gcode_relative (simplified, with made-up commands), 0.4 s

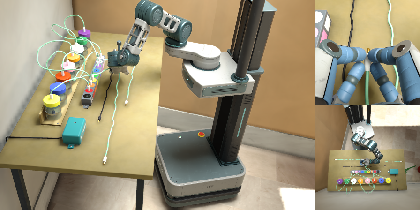R 485 -124 73, -21 -77 -60, -57 60 -56, 16, tips 0 -16 154, 14 0 154, 0 19 155, -19 0 156. Base. Camera 734 1453 1049, -23 -76 -61, -97 24 6

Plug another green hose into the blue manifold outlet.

G91 G1 X0.0 Y0.0 Z0.0 A0.0 B0.0 C0.0 S0.4
M100 (thumb) 0.0 0.9 0.0
M100 (middle) 0.0 -1.2 0.3
